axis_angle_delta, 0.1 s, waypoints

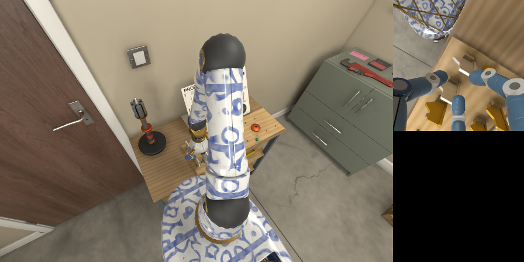R 341 -87 100, -12 0 -99, 99 1 -12, 32, tips 0 -24 147, 21 12 146, -21 12 147. Base. Head -29 54. Camera 4 116 867, 51 -28 -81, -48 -88 0

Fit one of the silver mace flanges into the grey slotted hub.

position: -0.7 1.1 -1.6; rotation: -0.14 0.06 0.99 0.3; gripper: 3.2; thumb: 0.0 0.0 0.1; index: 0.0 0.0 0.0; middle: 0.0 0.0 0.0
base: -0.1 0.0 0.1
head: 0.1 -0.1
